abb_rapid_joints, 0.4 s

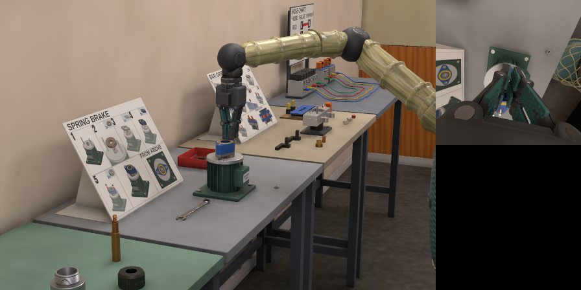R joints 127 38 63 93 -62 -86 -26, 779 -192 178, 1 0 -100, -96 29 -1, 6. Torso joints 490. Camera 414 1890 680, 18 -95 -25, -98 -19 0
MoveAbsJ [126.9,38.3,62.6,92.7,-62.4,-86.0,-26.3], vmax, fine, tool0;
g_MoveTo 5.6;
Set_torso [489.8];

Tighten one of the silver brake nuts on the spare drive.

MoveAbsJ [131.4,36.3,55.5,92.9,-58.0,-82.0,21.3], vmax, fine, tool0;
g_MoveTo 0.0;
Set_torso [490.7];
